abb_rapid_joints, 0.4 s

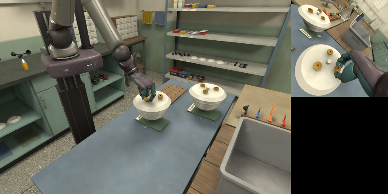R joints -15 40 15 118 29 -17 -33, 472 235 171, 0 1 -100, 90 43 0, 19, tips 15 29 124, 24 63 125, 6 62 126, -10 43 56, -22 42 51. Torso joints 833. Base. Camera 1017 -152 577, -70 49 -51, 59 81 -3
MoveAbsJ [-15.1,40.1,15.3,117.9,29.1,-16.8,-32.8], vmax, fine, tool0;
g_MoveTo 18.5;
Set_thumb [14.8,29.4,124.0];
Set_index [24.0,63.5,125.2];
Set_middle [5.6,62.3,125.5];
Set_ring [-10.1,43.5,55.6];
Set_little [-22.1,42.3,50.8];
Set_torso [833.0];
Set_base [0.0,0.0,0.0];

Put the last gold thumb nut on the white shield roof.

MoveAbsJ [-15.0,40.6,15.4,117.8,28.9,-17.2,-32.7], vmax, fine, tool0;
g_MoveTo 16.2;
Set_thumb [13.9,28.2,123.9];
Set_index [23.1,62.5,124.9];
Set_middle [5.6,61.3,125.5];
Set_ring [-10.2,43.7,55.5];
Set_little [-21.8,42.3,50.7];
Set_base [-0.1,0.1,0.0];
